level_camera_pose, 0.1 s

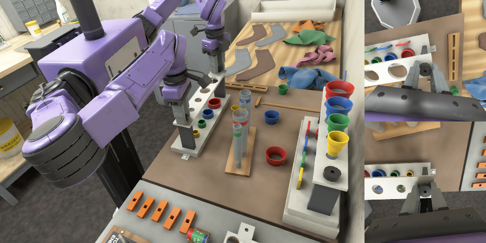R -69 433 556, 0 100 0, -31 0 -95, 27. L 65 434 823, 0 100 1, 75 0 67, 27. Base. Camera 583, -10 63 77, 99 16 0
R483608389500600500469500405027 L516608456500600501575500567027 B500500500

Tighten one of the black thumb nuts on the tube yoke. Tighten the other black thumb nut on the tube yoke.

R483608389500600500419500441015 L517608456500600501600500509015
